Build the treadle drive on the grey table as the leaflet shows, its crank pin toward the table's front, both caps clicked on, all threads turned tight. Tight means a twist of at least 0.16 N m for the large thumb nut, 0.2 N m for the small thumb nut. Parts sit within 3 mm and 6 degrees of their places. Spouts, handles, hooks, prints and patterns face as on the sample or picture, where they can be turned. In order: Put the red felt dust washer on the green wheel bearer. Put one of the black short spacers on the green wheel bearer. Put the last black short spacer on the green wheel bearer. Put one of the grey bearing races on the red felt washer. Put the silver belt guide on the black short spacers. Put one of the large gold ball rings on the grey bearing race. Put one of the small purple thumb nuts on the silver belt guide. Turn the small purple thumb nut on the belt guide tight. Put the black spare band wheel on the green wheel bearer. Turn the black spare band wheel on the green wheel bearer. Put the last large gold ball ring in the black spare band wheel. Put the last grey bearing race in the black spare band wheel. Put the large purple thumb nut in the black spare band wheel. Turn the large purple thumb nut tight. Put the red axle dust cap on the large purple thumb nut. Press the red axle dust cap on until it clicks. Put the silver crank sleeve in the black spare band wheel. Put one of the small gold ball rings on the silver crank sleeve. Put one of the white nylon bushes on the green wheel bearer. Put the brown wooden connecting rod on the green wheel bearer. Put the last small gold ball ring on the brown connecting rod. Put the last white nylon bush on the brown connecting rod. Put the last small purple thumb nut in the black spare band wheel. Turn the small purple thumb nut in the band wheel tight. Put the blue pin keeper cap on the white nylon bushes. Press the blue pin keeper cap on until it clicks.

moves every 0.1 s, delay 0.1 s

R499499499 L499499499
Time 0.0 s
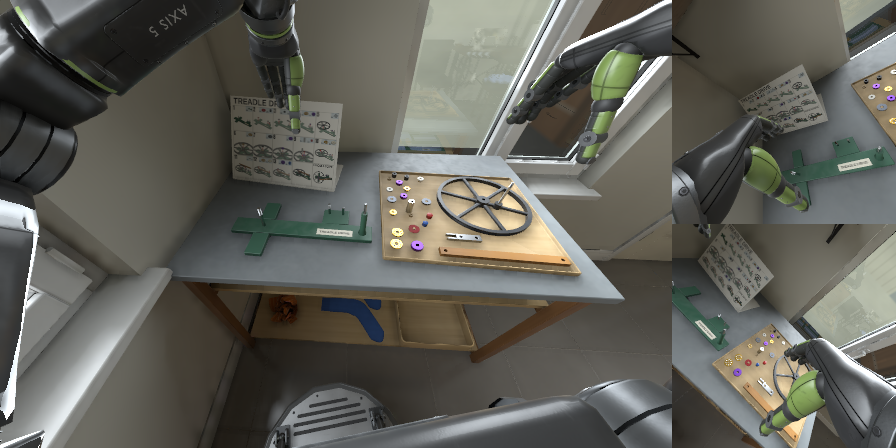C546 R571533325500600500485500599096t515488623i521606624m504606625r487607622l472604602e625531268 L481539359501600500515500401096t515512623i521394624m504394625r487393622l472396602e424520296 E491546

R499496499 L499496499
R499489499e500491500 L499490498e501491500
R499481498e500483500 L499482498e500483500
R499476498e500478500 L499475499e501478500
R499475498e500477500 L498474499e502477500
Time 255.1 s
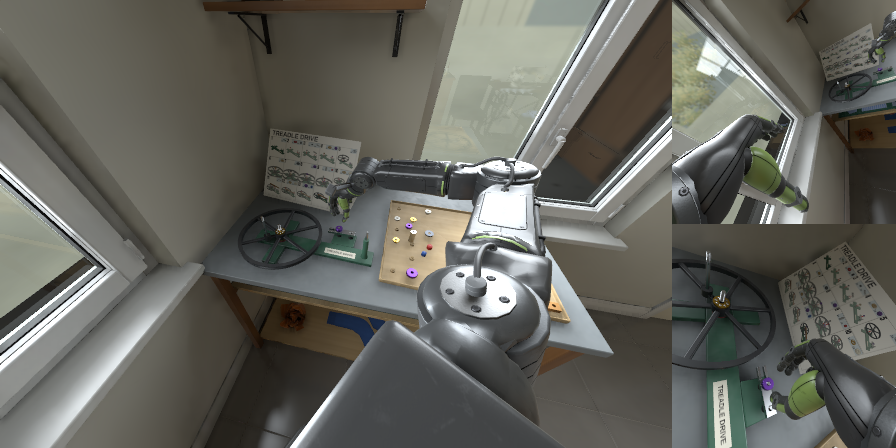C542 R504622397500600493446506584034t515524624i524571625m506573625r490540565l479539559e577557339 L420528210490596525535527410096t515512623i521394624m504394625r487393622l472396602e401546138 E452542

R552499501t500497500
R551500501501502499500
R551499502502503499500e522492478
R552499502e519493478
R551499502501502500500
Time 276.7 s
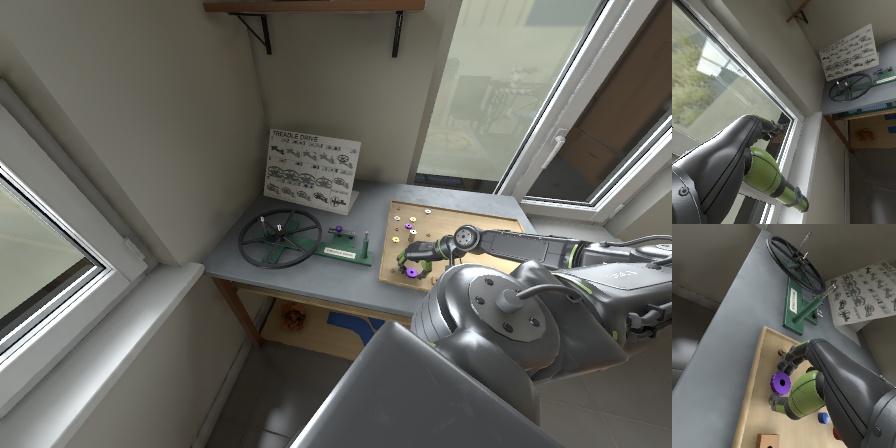C542 R558648357499600500415500553036t515521624i524573626m507572626r490540566l479539560e610561290 L420528210490596525535527410096t515512623i521394624m504394625r487393622l472396602e401546139 E452542

Ri500495500m500494500
Rt500499500i500494500m500499500
Ri500494500m500500499
Rt500503500i500499500m500497499
Rt500510498i499498499m500495498r500500499l500500499
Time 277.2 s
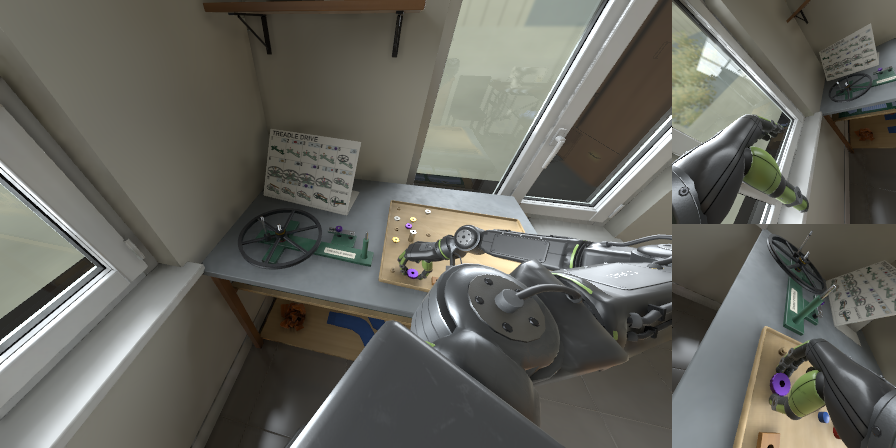C542 R558647357500600500415500553032t515521625i524567626m507569625r490540566l479539560e610560290 L420528210490596525535527410096t515512623i521394624m504394625r487393622l472396602e401546139 E452542

Rt501516497i499496498m500493498r500500497l500500497
Rt501517496i499493498m499492498
Rr500500497
Rr500500497l501501498
Rm500492497l501501498
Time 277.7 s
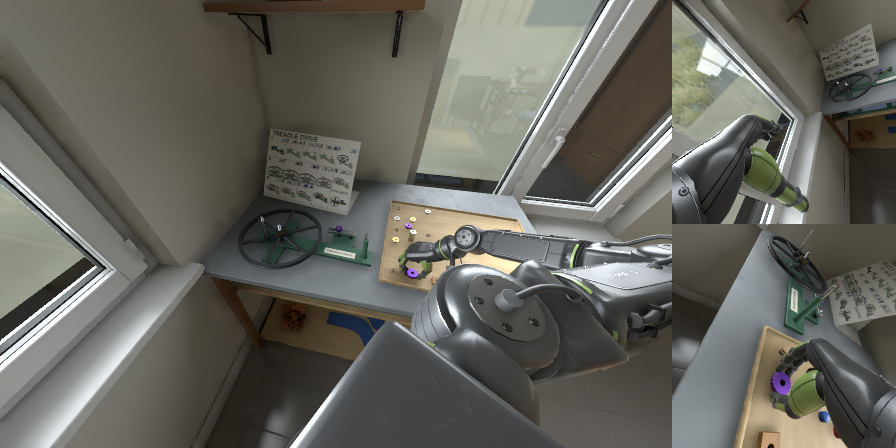C542 R558648357500600499415500553029t516524624i524567625m506568626r490540563l479539557e610560290 L420528210490596525535527410096t515512623i521394624m504394625r487393622l472396602e401546139 E452542

Rr500500497l501501498
R500499501r500500497l500500498
R500496501
R499491501r500501497l500500498
R499481500
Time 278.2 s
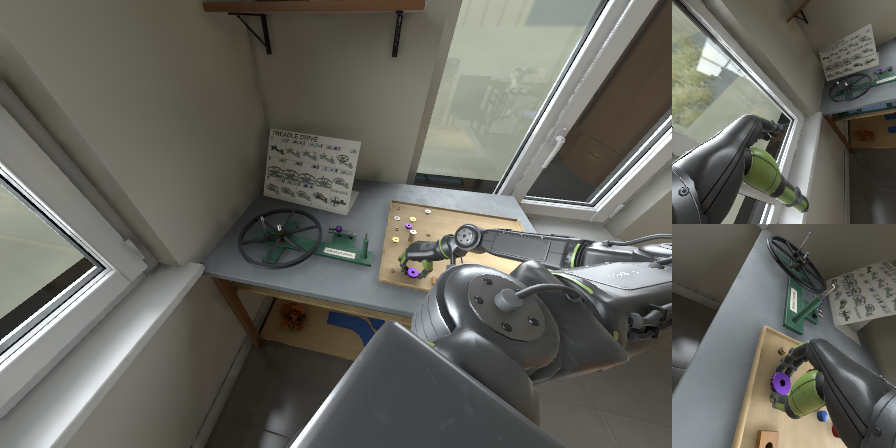C542 R559647357500600499415500553029t516524624i524567625m506568625r490540559l479540554e610560290 L420528210490596525535527410096t515512623i521394624m504394625r487393622l472396602e401546138 E452542

R498470500
R498460500r499501499l500501499e503487487
R498452501
R495448503
R490449504m500492497r500502499l500501499
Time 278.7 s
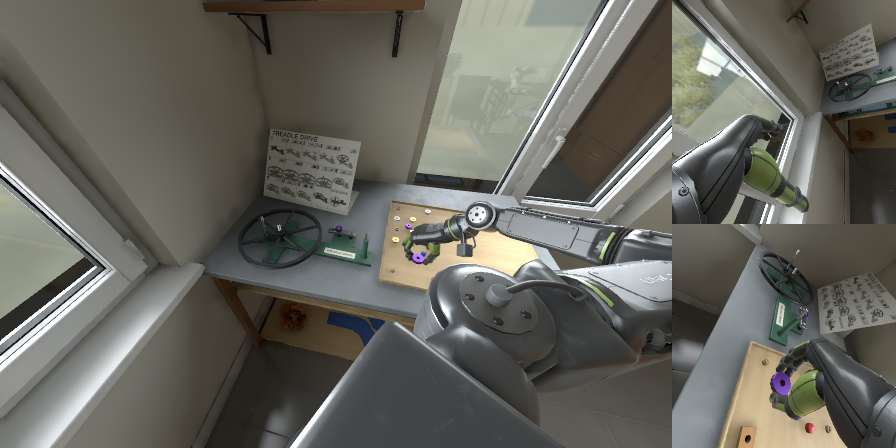C542 R558626357501600500415501553029t516524624i524567625m506568625r490541557l478541552e611553285 L420528210490596525535527410096t515512623i521394624m504394625r487393622l472396602e401546139 E452542

R481455508
R470463513500500501500
R459476517500499501500
R453487519500498500500
R450494520500498500500
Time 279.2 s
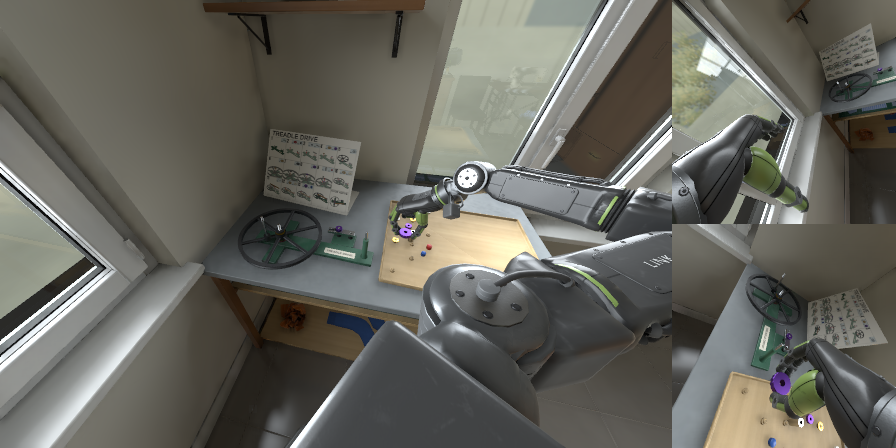C542 R543607363500600499414501552029t516524624i524567625m506568625r490543556l478542551e609545291 L420528210490596525535527410096t515512623i521394624m504394625r487393622l472396602e401546139 E452542

R450498520501498500500
R450500519e481507543
R450500519500499501500e478513543
R450499520500498500500
R450499520
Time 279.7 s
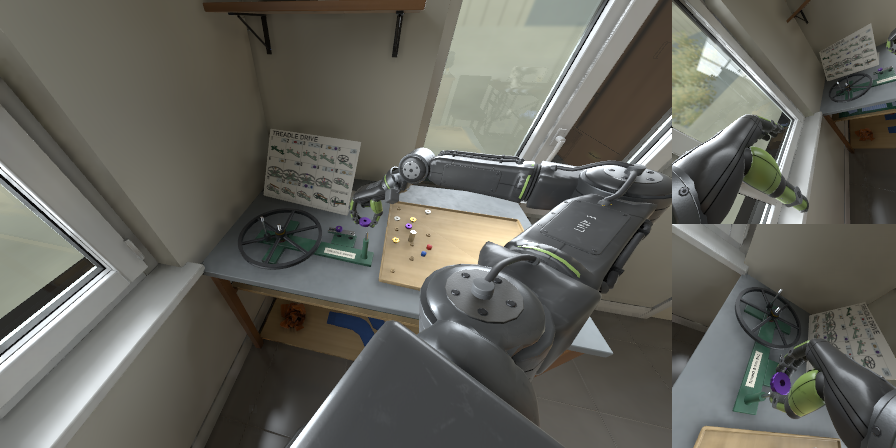C542 R516607373500600499413500549029t516524624i524567625m506568625r490543556l478542551e599548316 L420528210490596525535527410096t515512623i521394624m504394625r487393622l472396602e401546138 E452542

R451501519501499500500
R451500519501499501500
R451499518500498500500
R450499518
R451499519501499500500
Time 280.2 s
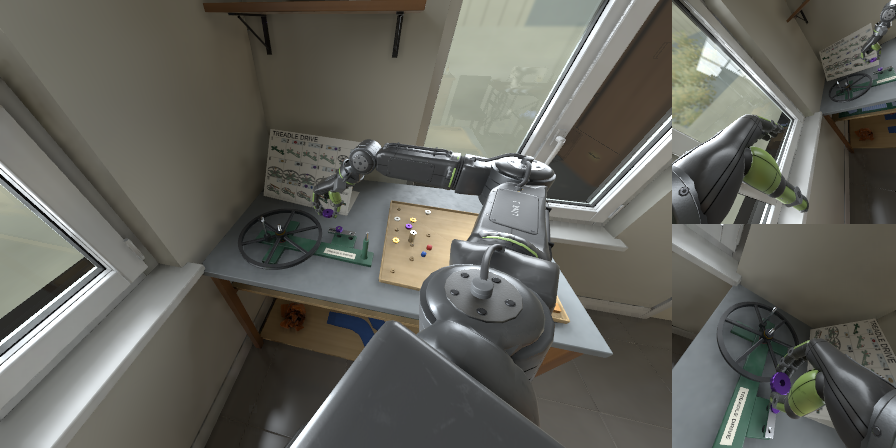C542 R489607384501600499411501546029t516524624i524567625m506568625r490543556l478542551e580555337 L420529210490596525535527410096t515512623i521394624m504394625r487393622l472396602e402546138 E452542

R451499519501499501500
R451499519501498501500
R452500518501498500500
R455505517
R460512516501499500500
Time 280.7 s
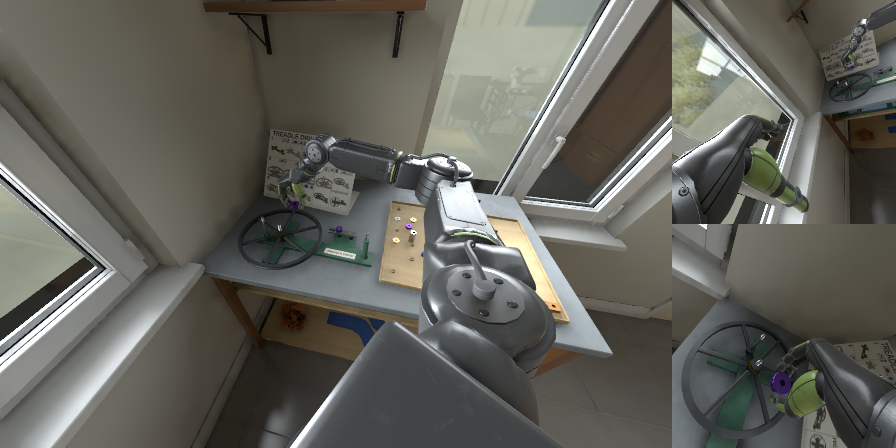C542 R460608395501600499410501544029t516524624i524567625m506568625r490543556l478542551e549562350 L420529210490596525535527410096t515512623i521394624m504394625r487393622l472396602e402546137 E452542

R471522511e468508504
R483529507e480508501
R493525504
R499518501
R501509500
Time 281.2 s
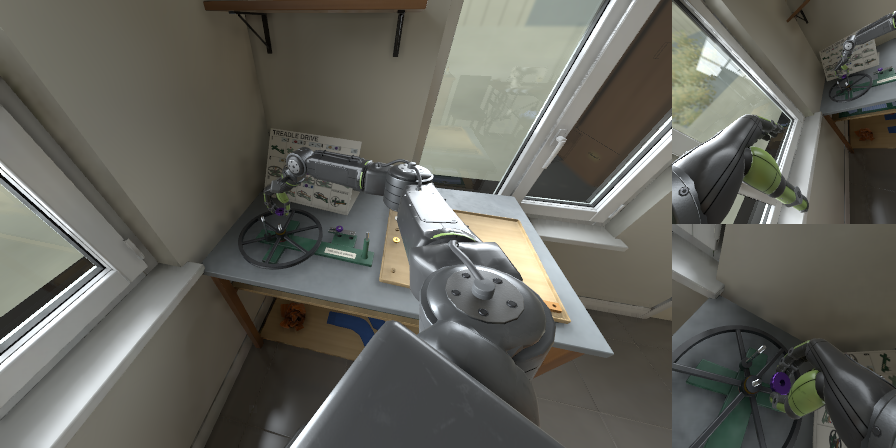C542 R450620399500600499410501543029t516524624i524567625m506568625r490543556l478542551e538566351 L420528210490596525535527410096t515512623i521394624m504394625r487393622l472396602e402546138 E452542

R501502499501499500500
hold
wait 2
Rt500515497
R502498499
hold
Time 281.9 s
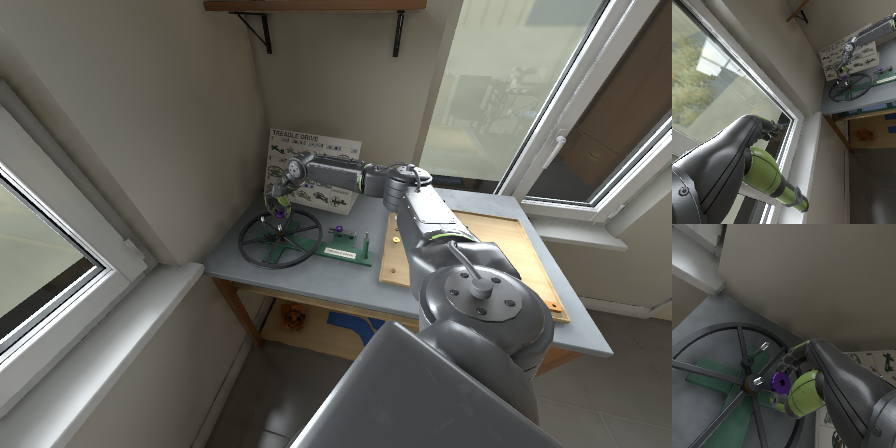C542 R450621399500600500409500542029t515524624i524567625m506568625r490543556l478542551e538566351 L420528210490596525535527410096t515512623i521394624m504394625r487393622l472396602e401546138 E452542

R502498499
hold
R501499499
hold
hold
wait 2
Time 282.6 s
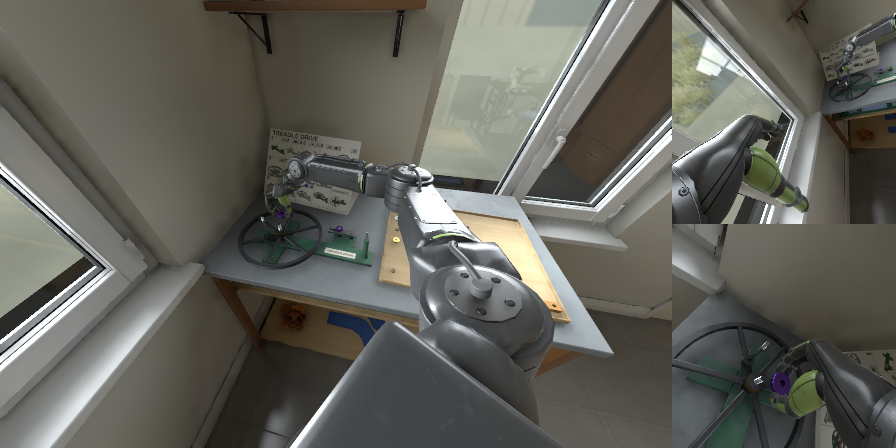C542 R451621398500600500409500542029t515524625i524566625m506568625r490543556l478542551e538566351 L420528210490596525535527410096t515512623i521394624m504394625r487393622l472396602e401546138 E452542

hold
R498501495499500500500
R495503490
R493505488499500499500
R494506489498500499500
R496507493
R499507497
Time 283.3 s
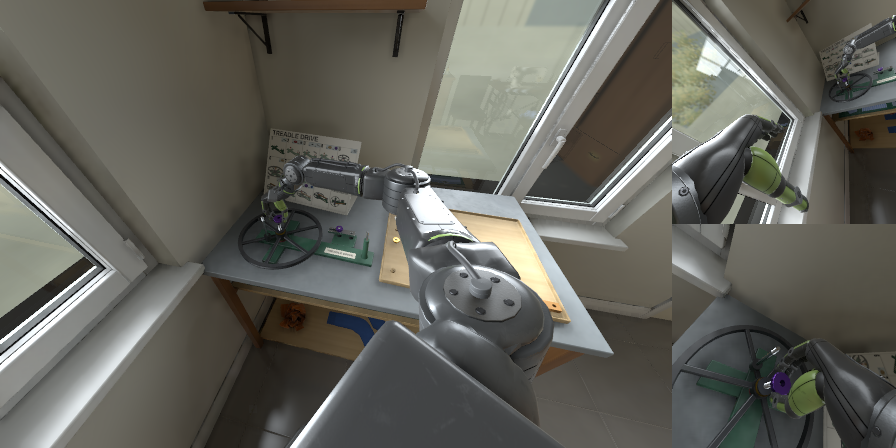C542 R448624394502600498410503542029t515524625i524566625m506568625r490543556l478542551e536568351 L420528210490596525535527410096t515512623i521394624m504394625r487393622l472396602e401546138 E452542

R500504500
R500501501
R500500501
R501499501
R502499500
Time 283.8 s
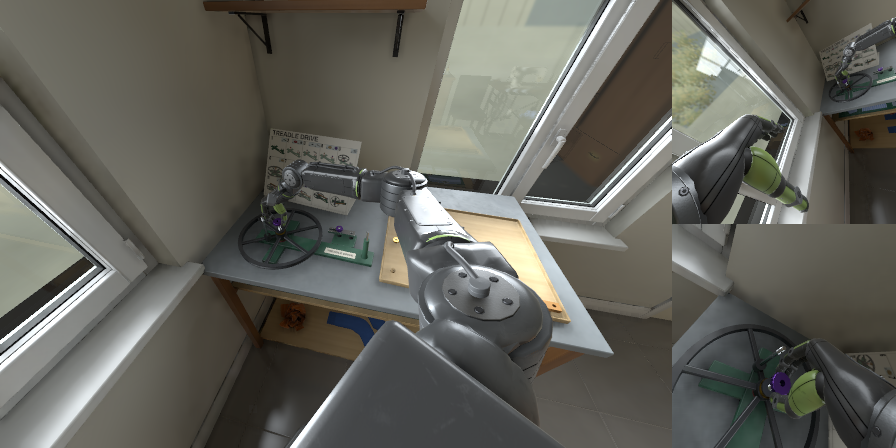C542 R447626394502600498410502542029t515524625i524566625m506568625r490543556l478542551e536569351 L420528210490596525535527410096t515512623i521394624m504394625r487393622l472396602e401546138 E452542

hold
R502499498
R501500498
hold
R499500499
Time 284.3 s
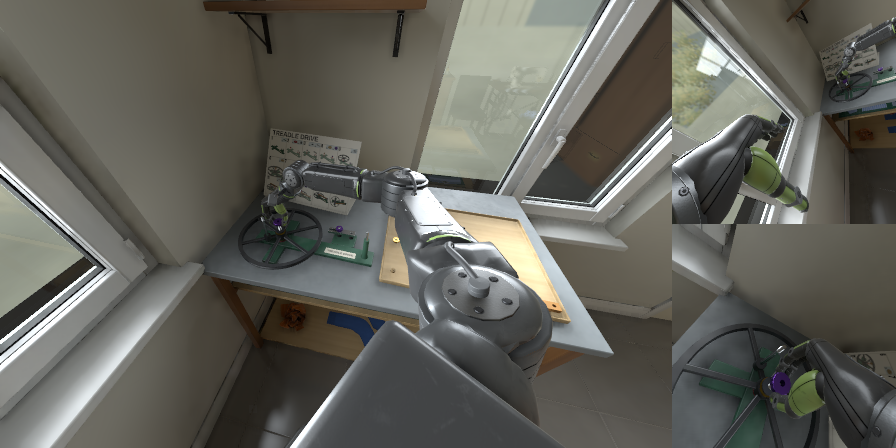C542 R448627394501600498410502543029t515524625i524566625m506568625r490543556l478542551e536569351 L420528210490596525535527410096t515512623i521394624m504394625r487393622l472396602e401546138 E452542

hold
R499499500
R500499500
R500499500
R501499500
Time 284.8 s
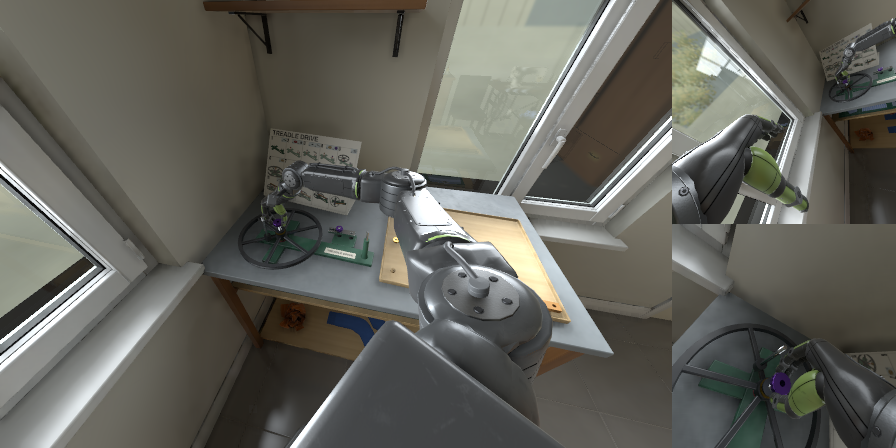C542 R447627394502600497410503543029t515523625i524566625m506567625r490543556l478542551e535569351 L420528210490596525535527410096t515512623i521394624m504394625r487393622l472396602e401546138 E452542

R501500500
R502501499
hold
R501500499
hold
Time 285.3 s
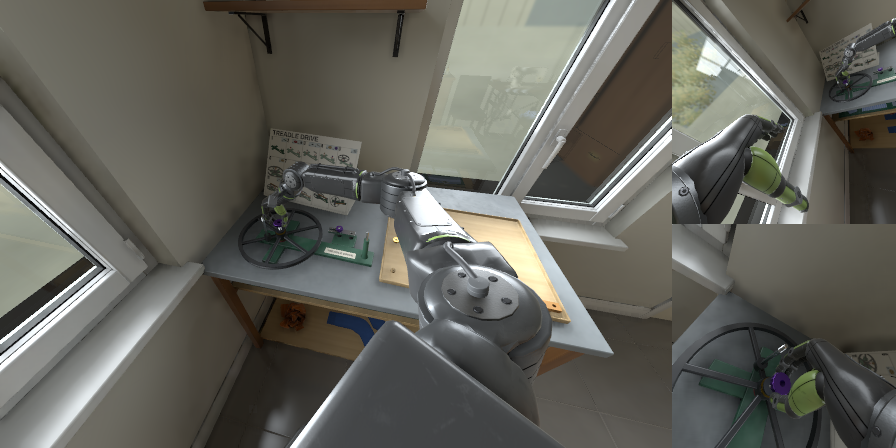C542 R448628394502600497410502543029t515523625i524566625m506567625r490543556l478542551e536569351 L420528210490596525535527410096t515512623i521394624m504394625r487393622l472396602e401546138 E452542

hold
hold
R501502499
R501505499
R501507499
R500506499
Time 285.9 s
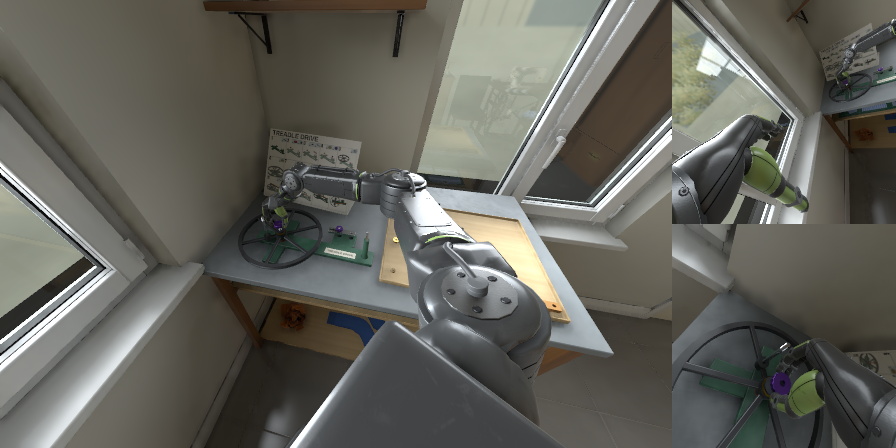C542 R448630394502600497410502543029t515524625i524566625m506568625r490543556l478542551e536570351 L420528210490596525535527410096t515512623i521394624m504394625r487393622l472396602e401546138 E452542

R500503500
hold
R501499499
Rt502516496m500492497
R501499499500502500500
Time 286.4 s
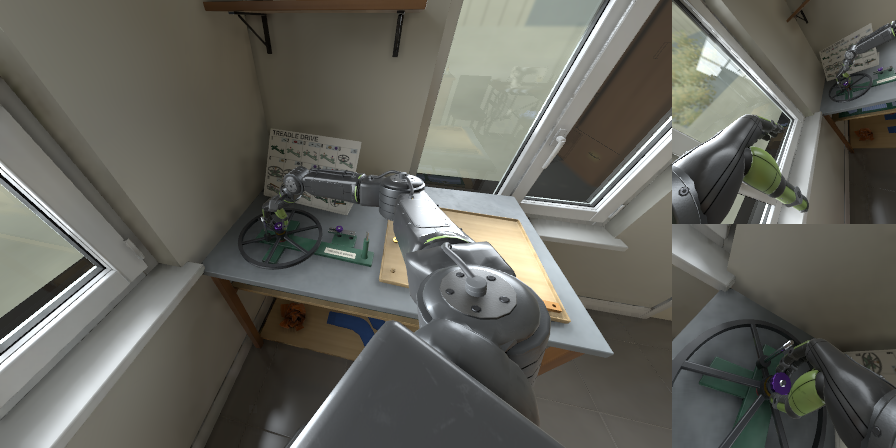C542 R448631394501600498410502543029t515523625i524566625m506567625r490543556l478542551e535571351 L420528210490596525535527410096t515512623i521394624m504394625r487393622l472396602e401546138 E452542

R501499499501513500500
R501499499501526499500
R501499499500534499500
R500499499501538500500
R500499499501536500500e486499500
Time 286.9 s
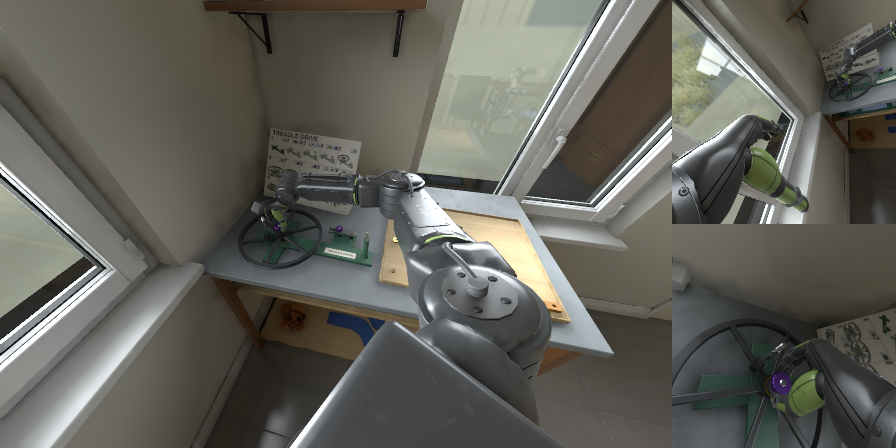C542 R448631394501600498440503580028t514524624i524567625m506568625r490543556l478542551e534570351 L420528210490596525535527410096t515512623i521394624m504394625r487393622l472396602e401546138 E452542

R501498499501531499500
R501498499501519499500t503514497i498493498m500490497
hold
hold
hold
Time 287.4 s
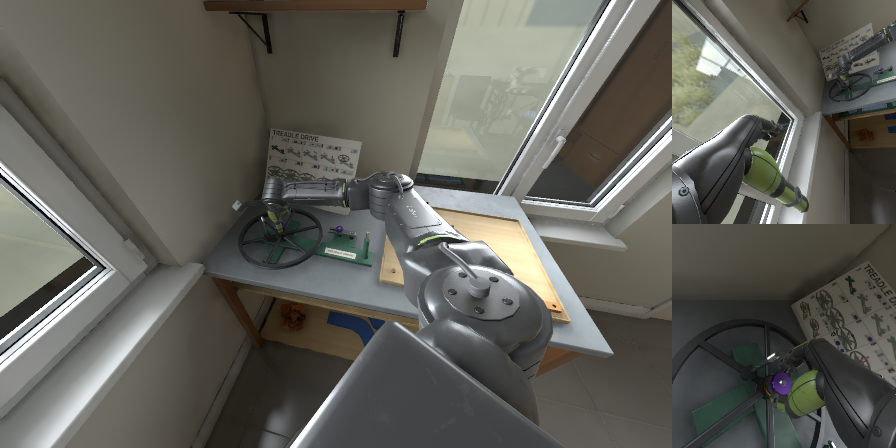C542 R448631394501600498466502594029t516524624i523567625m507568625r490543556l478542551e530570350 L420528210490596525535527410096t515512623i521394624m504394625r487393622l472396602e402546138 E452542

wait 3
Rt501507498i500496499m500495498
Rt501500500i500500501m500499500
Rt500498500i500502500m500502500
Rt500496500i499504500m500504500
Rt500490500i499511499m500510500r500499502l500499501
Ri500512499m500511499r500497503l501498505
Rt499494500i501508500m500507500r500498506l500499503
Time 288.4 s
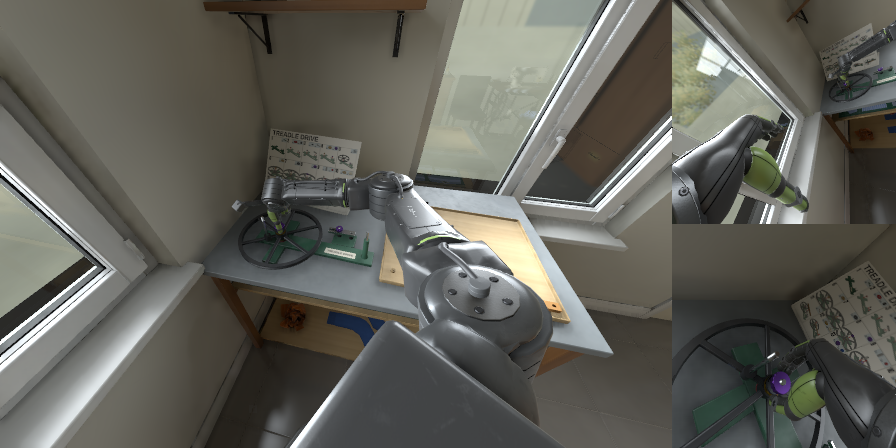C542 R448631394502600498466502594043t516517625i523575625m507576626r490542557l478542551e529570351 L420528210490596525535527410096t515512623i521394624m504394625r487393622l472396602e402546138 E452542

Ri501502500m500502500r500499504l501498506
hold
Rt500501500r500501504
Rt500501500m500499500l500500502
Rr500500502
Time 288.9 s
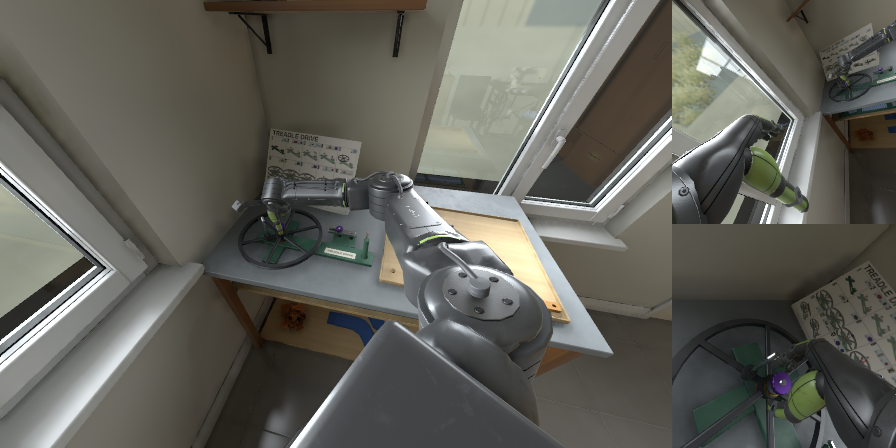C542 R448631394502600498466502594051t515514624i524580625m507580626r490541564l479539558e529570351 L420528210490596525535527410096t515512623i521394624m504394625r487393622l472396602e402546138 E452542

R493499495r500500502
R480498487501500501500r500499501
R483498484501500502500
R503499486
R523499494r500500501
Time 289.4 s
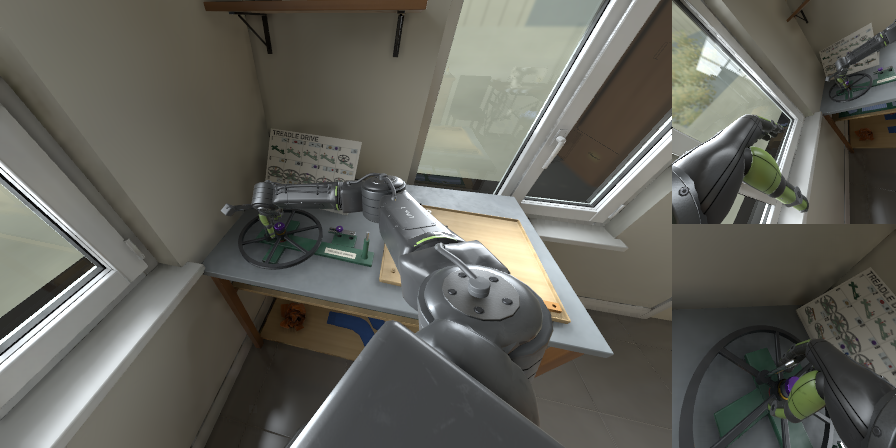C542 R443631389500600499466501594050t515514624i524580625m507579625r490540566l478539559e526571350 L420528210490596525535527410096t515512623i521394624m504394625r487393622l472396602e402546138 E452542

R533499505
R535500514500501499500
R528501518m497489498
R511501519i498492500e500496501
R489499520m500499500
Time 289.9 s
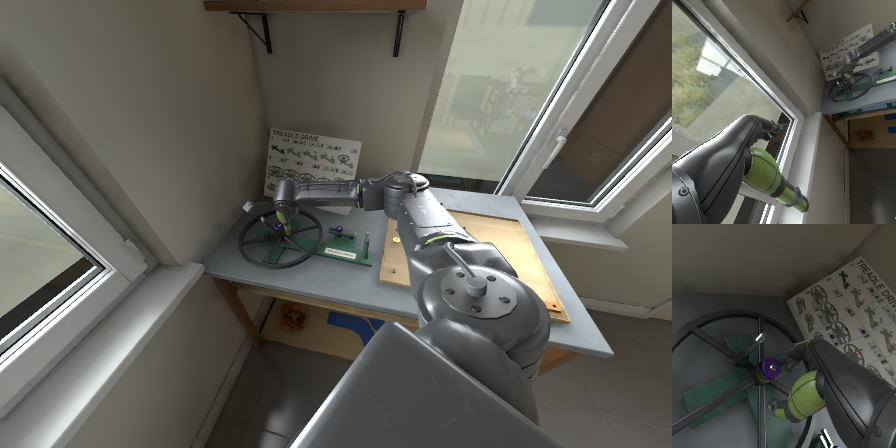C542 R455631395500600499466501594050t515514624i524580625m506578625r490540566l478539559e537570351 L420528210490596525535527410096t515512623i521394624m504394625r487393622l472396602e401546138 E452542

R473499512i500499500
R467499498m500501501
R471499486
R479497475t505505500
R497498475t502503500
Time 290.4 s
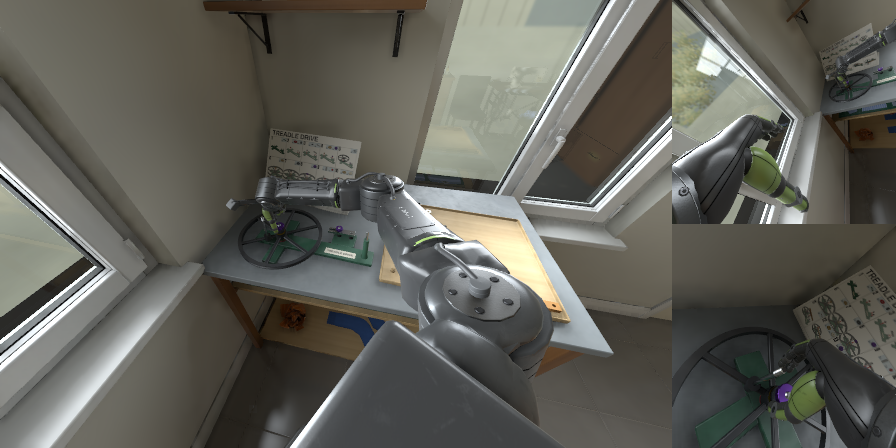C542 R442631394500600499466501594051t514513624i524579625m506579626r490540566l478539559e525571350 L420528210490596525535527410096t515512623i521394624m504394625r487393622l472396602e402546138 E452542

R513499482
R526500494
R533500504e529494502
R535501514m498494499
R527501518m498489498
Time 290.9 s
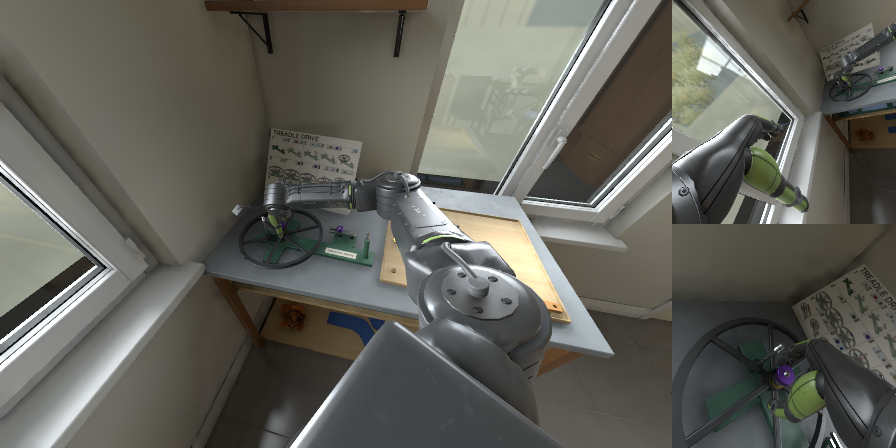C542 R451631390500600500466500594057t515515624i526586625m507586626r490540566l478539559e534570351 L420528210490596525535527410096t515512623i521394624m504394625r487393622l472396602e402546138 E452542

R511500519i497492500
R490499519m500499500
R473499512i500499500m500501500
R466500499
R471499486i500501500
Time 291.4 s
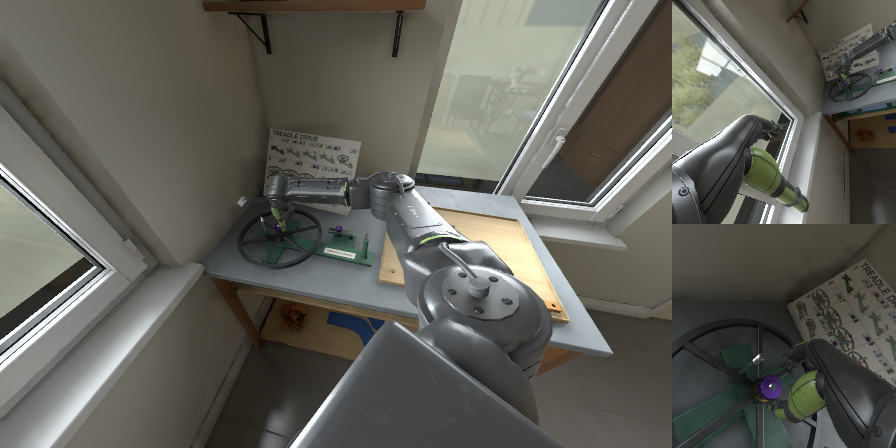C542 R448631398501600499466501594053t512511624i523578625m506579625r490540566l478539559e530570351 L420528210490596525535527410096t515512623i521394624m504394625r487393622l472396602e401546138 E452542

R480498475i500501500e488499499
R496499474
R513499482
R526499494
R533499505
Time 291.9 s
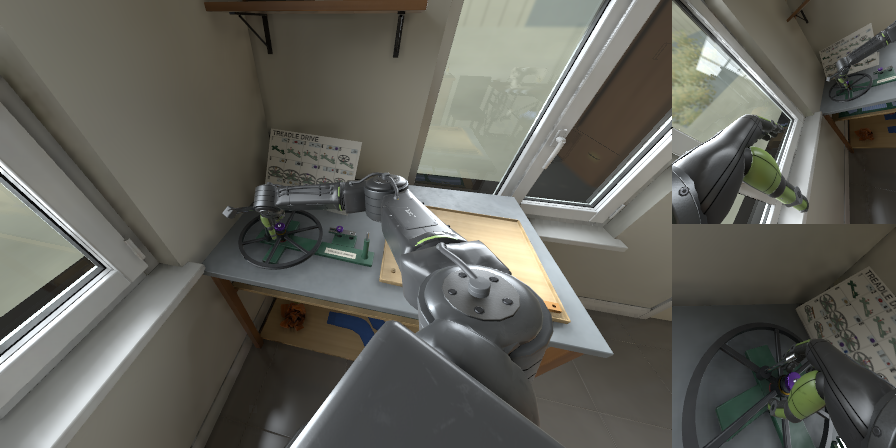C542 R446631388500600500466500594053t515515624i524579625m508585626r490540566l478539559e530571351 L420529210490596525535527410096t515512623i521394624m504394625r487393622l472396602e402546138 E452542

R534501514
R527501517m498489499
R511500518i498492500
R490499520m500499500
R473499512i500499500
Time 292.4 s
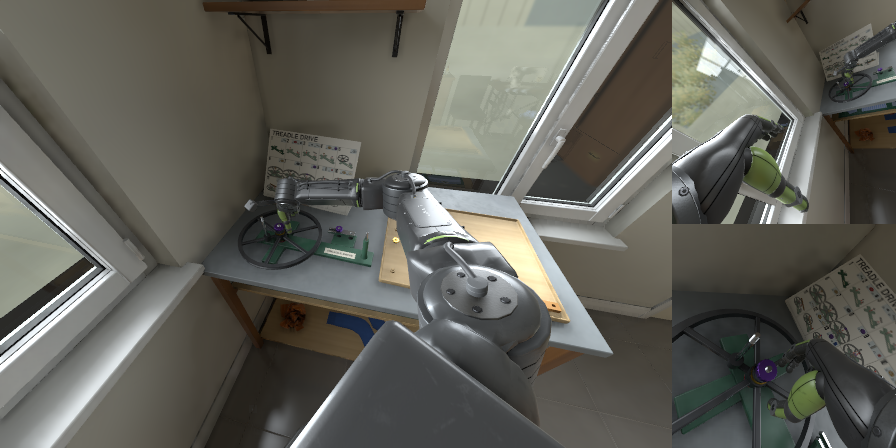C542 R453631398500600499466501594049t515515624i524579625m506578625r490540566l478539559e533570351 L420528210490596525535527410096t515512623i521394624m504394625r487393622l472396602e401546138 E452542

R466499499m500502500
R471499485e475499499
R479498475
R496499475
R513499482
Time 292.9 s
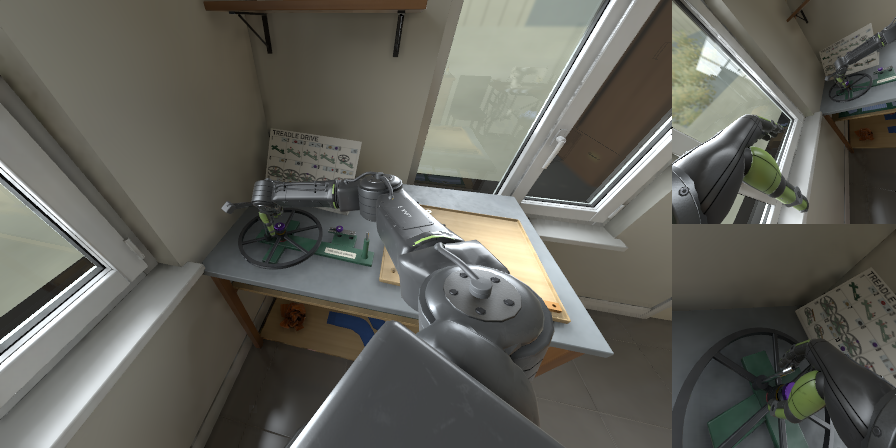C542 R441631391500600499466501594050t515514624i524579625m506580625r490540566l478539559e524570350 L420528210490596525535527410096t515512623i521394624m504394625r487393622l472396602e402546138 E452542

R526499494
R533499505
R535501514m499493500
R527501517m499488499
R510501519i498492500m500495500
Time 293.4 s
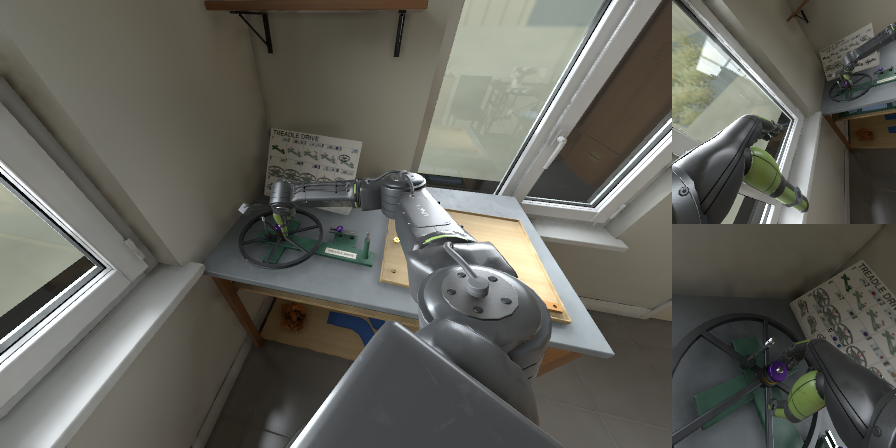C542 R455631393500600499466501594051t515515624i524582626m506579625r490540566l478539559e538570350 L420528210490596525535527410096t515512623i521394624m504394625r487393622l472396602e402546138 E452542

R489499520m500499500
R474499512i500499500m500502500
R467499499i500501500e467500499
R471499485i500501500
R479498475
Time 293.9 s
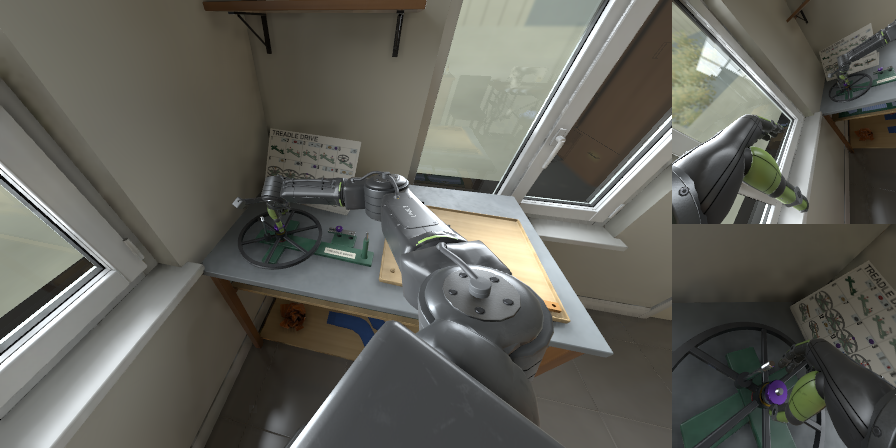C542 R443631396500600499466501594053t514512624i524579625m506579625r490540566l478539559e525570350 L420528210490596525535527410096t515512623i521394624m504394625r487393622l472396602e401546138 E452542

R496499475
R513499482
R526499494
R533499505
R534501513m498494499
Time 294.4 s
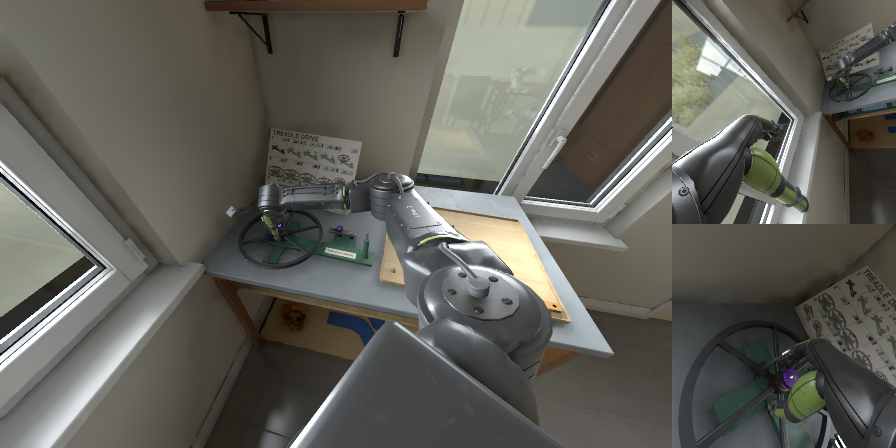C542 R447631389500600500466500594054t515515624i524579625m508588626r490540566l478539559e530571351 L420528210490596525535527410096t515512623i521394624m504394625r487393622l472396602e402546138 E452542

R527502517m498489499
R510501519i498492500
R489499520m500499500e480498501
R474499512i500499500m500501500
R467499499
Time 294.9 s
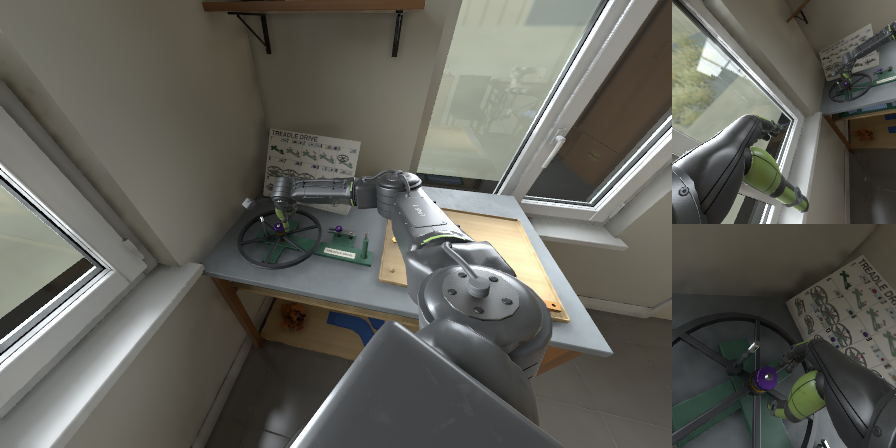C542 R451631399500600499466501594049t515515624i524579626m506578625r490540566l478539559e533570351 L420528210490596525535527410096t515512623i521394624m504394625r487393622l472396602e401546138 E452542

R476499489
R495497484
R509498487
R508499494
hold
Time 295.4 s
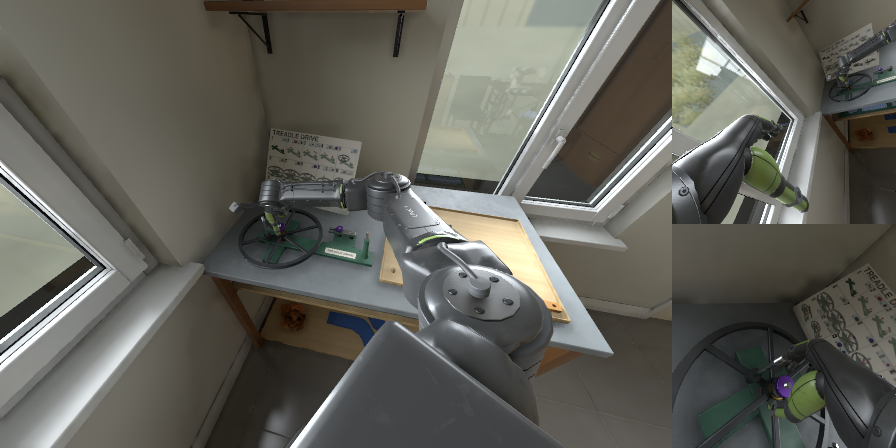C542 R446631393500600500466501594050t515514624i524579626m506579625r490540566l478539559e528570351 L420528210490596525535527410096t515512623i521394624m504394625r487393622l472396602e402546138 E452542

hold
hold
hold
R501499499
hold
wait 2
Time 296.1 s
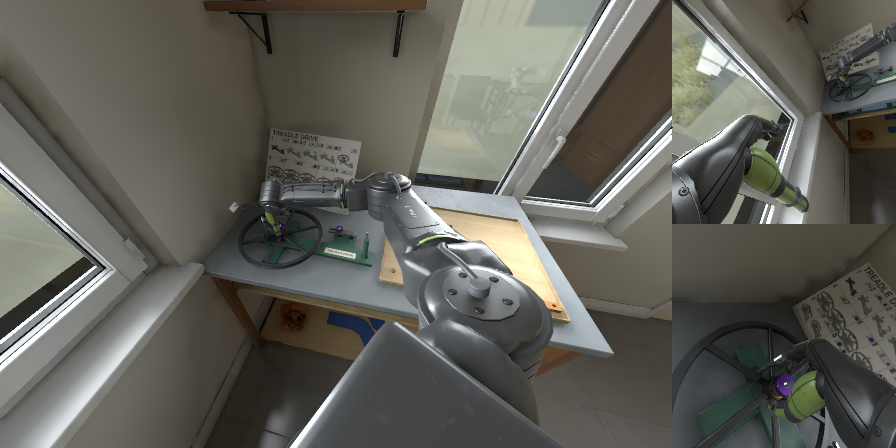C542 R446632393500600499466501594050t515515624i524579626m506579625r490540566l478539559e528570351 L420528210490596525535527410096t515512623i521394624m504394625r487393622l472396602e401546138 E452542

R491499494
R484500488
R495500487501500500500
R515499491
R530499500
